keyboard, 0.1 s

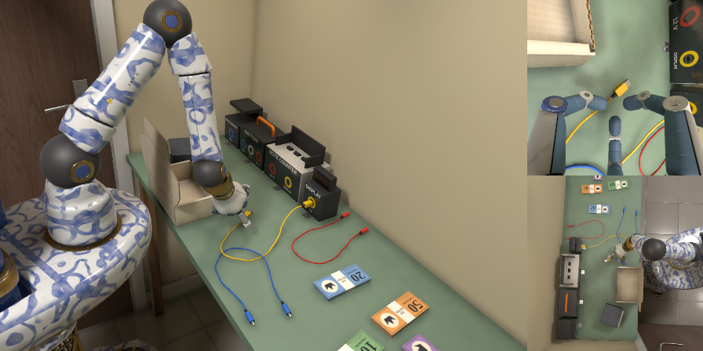R -19 709 950, 28 82 50, 96 -28 -8, 26, tips 0 -21 132, 18 10 132, -18 10 133. Base. Camera 745, 3 52 85, 100 -6 0

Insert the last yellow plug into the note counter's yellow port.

> x1
